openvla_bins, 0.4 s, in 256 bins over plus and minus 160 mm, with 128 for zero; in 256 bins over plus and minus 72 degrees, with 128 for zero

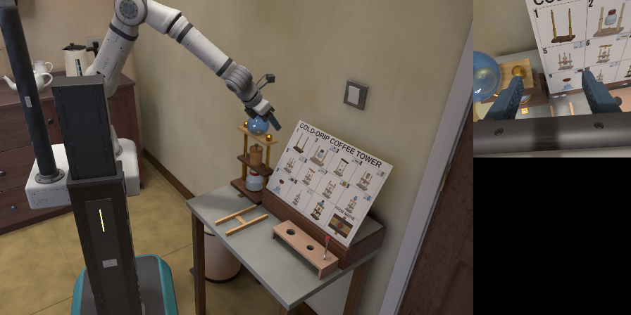R 121 -123 1326, 52 54 66, 49 44 -75, 68. Base. Camera 929, 3 -87 -49

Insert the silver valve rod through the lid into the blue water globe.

152 191 94 128 139 131 159 128 128 128
